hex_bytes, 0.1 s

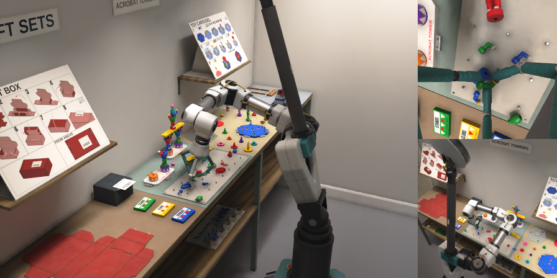R -71 973 1768, -22 96 15, 70 26 -66, 20, tips 0 -16 166, 14 8 167, -14 8 167. Camera 1002, 0 40 91, 100 0 0

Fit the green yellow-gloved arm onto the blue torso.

82079E7F887C808733F8C800800800800800800800800800
